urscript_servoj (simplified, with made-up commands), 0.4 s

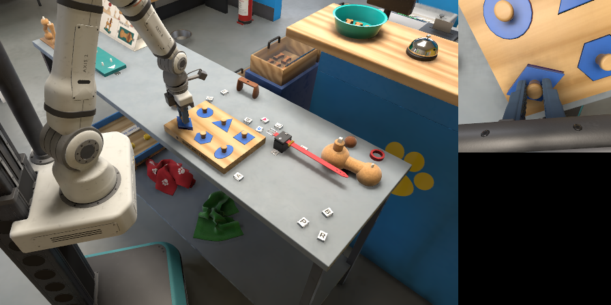R joints -41 19 134 -4 23 27, 353 246 62, 7 2 -100, 30 -95 0, 19. Torso joints 502. Base. Camera 297 -693 814, 16 69 -70, 98 -22 0
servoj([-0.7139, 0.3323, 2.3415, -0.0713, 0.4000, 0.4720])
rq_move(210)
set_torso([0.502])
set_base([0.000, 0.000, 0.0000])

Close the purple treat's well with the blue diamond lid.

servoj([-0.7140, 0.3508, 2.3441, -0.0754, 0.3793, 0.4761])
rq_move(228)
set_base([0.000, 0.000, 0.0001])
